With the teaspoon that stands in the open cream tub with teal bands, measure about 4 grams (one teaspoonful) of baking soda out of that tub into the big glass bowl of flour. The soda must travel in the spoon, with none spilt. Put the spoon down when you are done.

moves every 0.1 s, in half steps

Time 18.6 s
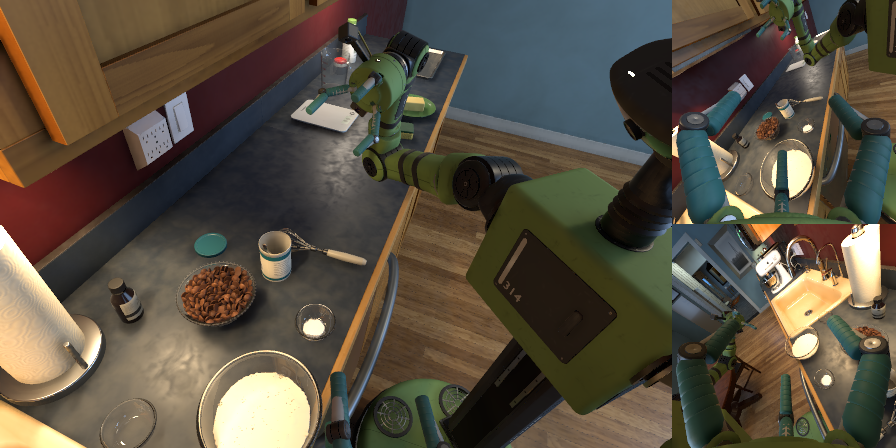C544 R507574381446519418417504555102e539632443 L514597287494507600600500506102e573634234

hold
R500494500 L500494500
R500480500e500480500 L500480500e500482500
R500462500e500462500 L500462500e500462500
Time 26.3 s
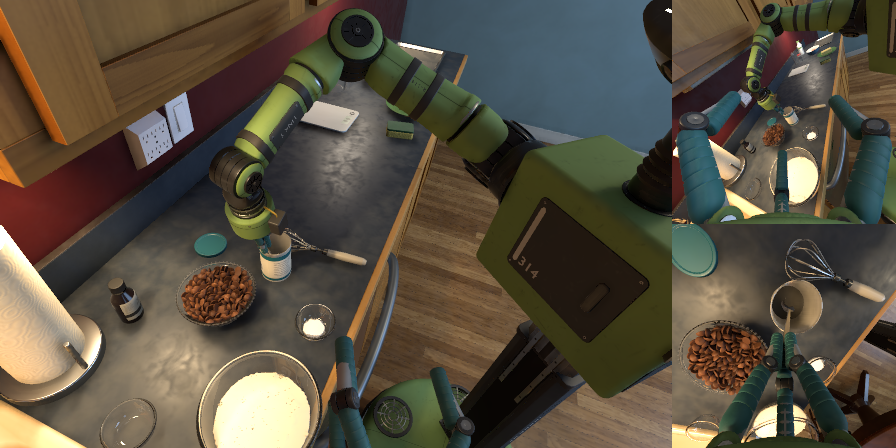C544 R474646381509597524577478560004e511557411 L513582287494507600600500506102e573619234

R516490500496462501500
R525484503493438501500
R532482505492422499500
R536482509492410499500
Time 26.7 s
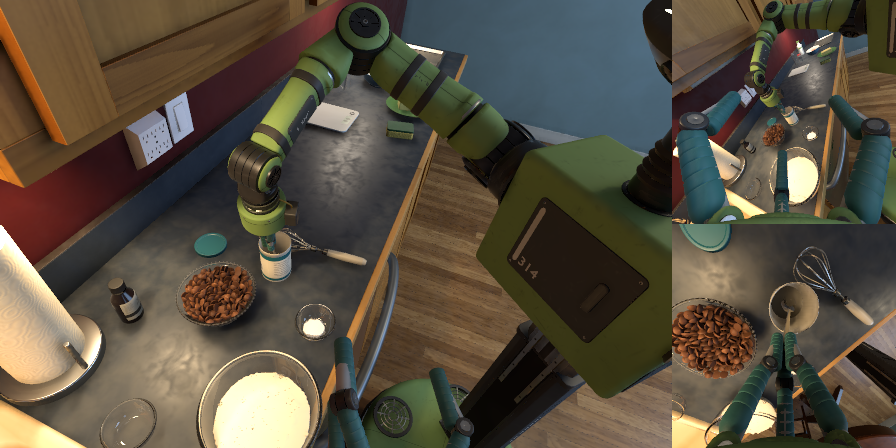C544 R477644381500598522552481583004e515556418 L513582287494507600600500506102e573619234

R536484512492406499500e542514574
R531486516490404498500
R528490518491402495500
R523492522492400494500
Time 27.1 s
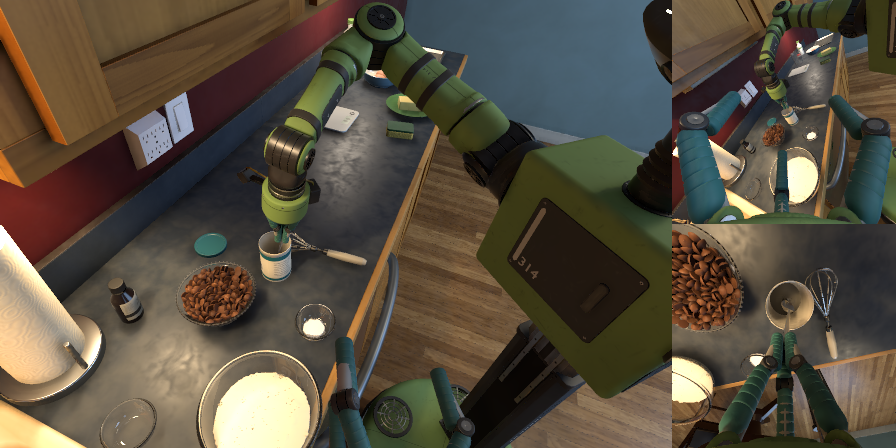C544 R483641384490599513495487599004e523559432 L513582287494507600600500506102e573619234

R520494525495400494500
R515496524495400494500
R511500522496400493500
R506504521498400491500
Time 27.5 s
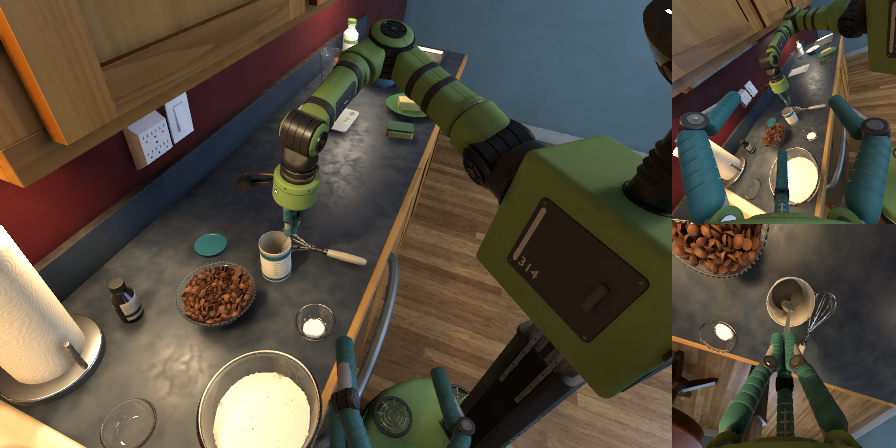C544 R486640388489599503443491582004e531569443 L514582287494507600600500506102e573619234

R501506520501400492500
R497508518501400492500e509532514
R496510514502404493500e502518506
R498516510502430496500
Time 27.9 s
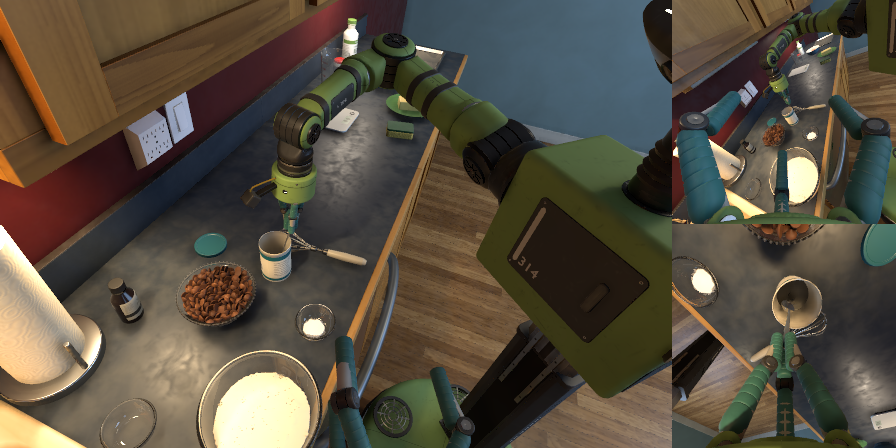C544 R486641391495600497403496525004e534575446 L513582287494507600600500506102e573619234

R499520506500460500500
R503518503495484509500
R505514503490494519500
R507512502484498528500
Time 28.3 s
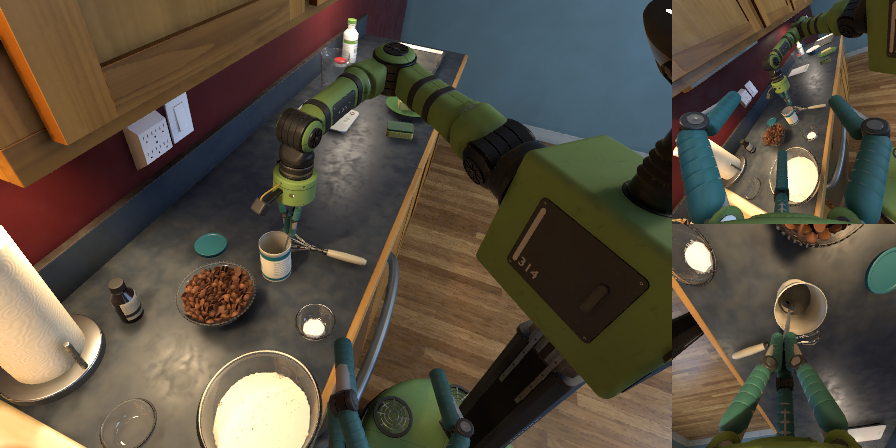C544 R487644392493600495400493507004e537582449 L513582287494507600600500506102e573619234

R506512501483500532500
R503512500484500528500
R501508502489502522500
R504498502
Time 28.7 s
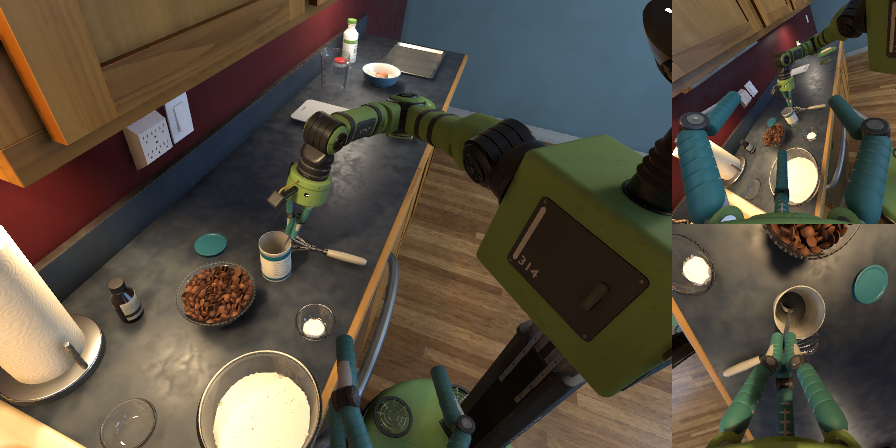C544 R487646393473595484404475508004e549608452 L514581287494507600600500506102e573619234

R505488503500498503500
R502478509505490493500
R496474514507480486500
R490474519509468485500
